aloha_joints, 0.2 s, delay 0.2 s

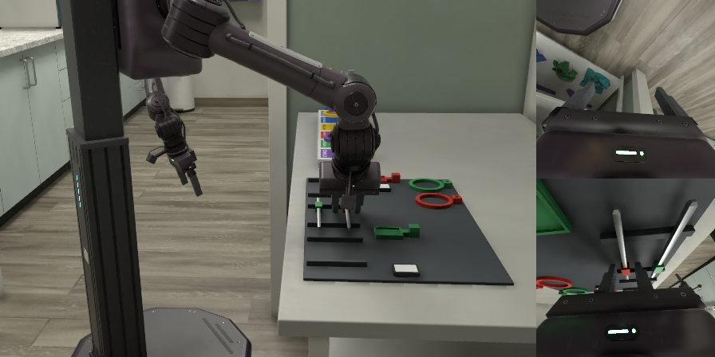R joints 97 116 -121 88 -62 33 5, 246 -533 843, 31 49 -82, -85 53 0, 32. L joints 42 65 -126 111 11 -43 97, 220 268 638, 30 0 -96, 0 100 0, 110. Torso joints 735. Base. Camera -431 -1476 1305, 44 83 -33, 88 -47 -1
[0.739, 1.127, -2.207, 1.934, 0.200, -0.758, 1.697, 1.00, 1.700, 2.031, -2.120, 1.539, -1.085, 0.569, 0.086, 0.29, 0.735, 0.000, 0.000, 0.000]

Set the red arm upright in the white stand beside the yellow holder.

[0.740, 1.127, -2.207, 1.934, 0.200, -0.758, 1.697, 1.00, 1.700, 2.030, -2.121, 1.538, -1.085, 0.570, 0.085, 0.00, 0.735, 0.000, 0.000, 0.000]
